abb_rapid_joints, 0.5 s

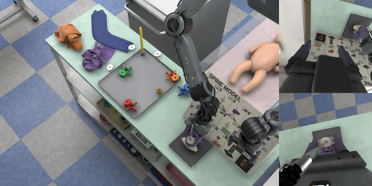R joints 40 15 -96 73 -15 -56 -71, 452 -25 116, 50 -1 -87, -2 -100 0, 52. L joints -7 -1 -6 106 -13 -99 19, 388 182 236, 0 0 -100, 0 -100 0, 94. Torso joints 716. Base. Camera 949 312 1504, -31 -42 -85, -73 68 -7
T_ROB_R: MoveAbsJ [39.9,15.4,-96.3,73.1,-14.7,-56.2,-70.9], vmax, fine, tool0;
T_ROB_R: g_MoveTo 51.9;
T_ROB_L: MoveAbsJ [-6.7,-1.5,-5.8,105.5,-13.5,-99.3,18.9], vmax, fine, tool0;
T_ROB_L: g_MoveTo 94.0;
Set_torso [716.0];
Set_base [0.0,0.0,0.0];

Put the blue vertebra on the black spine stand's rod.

T_ROB_R: MoveAbsJ [34.9,22.3,-91.2,86.7,-16.2,-63.7,-64.8], vmax, fine, tool0;
Set_base [-0.1,-0.1,0.0];
